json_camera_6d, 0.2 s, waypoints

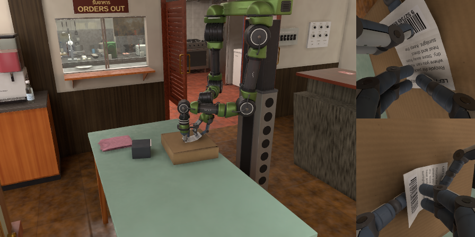R 124 96 1777, -46 87 16, -84 -37 -41, 12, tips 0 -15 146, 12 13 146, -12 14 147. L 51 115 1767, 12 55 83, -12 84 -54, 3, tips 0 9 144, 12 -11 147, -12 -11 147. Base. Camera 805, -2 -94 -34
{"right": {"position": [0.124, 0.096, 1.777], "rotation": [0.300, 0.317, -0.900, -0.836, -0.368, -0.408], "gripper": 0.012, "thumb": [0.000, -0.015, 0.146], "index": [0.012, 0.013, 0.146], "middle": [-0.012, 0.014, 0.147]}, "left": {"position": [0.051, 0.115, 1.767], "rotation": [0.986, 0.036, -0.162, -0.119, 0.836, -0.535], "gripper": 0.003, "thumb": [0.000, 0.009, 0.144], "index": [0.012, -0.011, 0.147], "middle": [-0.012, -0.011, 0.147]}, "base": [0.000, 0.000, 0.000]}

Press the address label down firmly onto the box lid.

{"right": {"position": [0.124, 0.096, 1.777], "rotation": [0.300, 0.317, -0.900, -0.836, -0.368, -0.408], "gripper": 0.012, "thumb": [0.000, -0.015, 0.146], "index": [0.012, 0.014, 0.146], "middle": [-0.012, 0.014, 0.147]}, "left": {"position": [0.051, 0.121, 1.770], "rotation": [0.986, 0.036, -0.162, -0.118, 0.837, -0.534], "gripper": 0.011, "thumb": [0.000, 0.017, 0.147], "index": [0.012, -0.012, 0.147], "middle": [-0.012, -0.012, 0.147]}, "base": [0.000, 0.000, 0.000]}
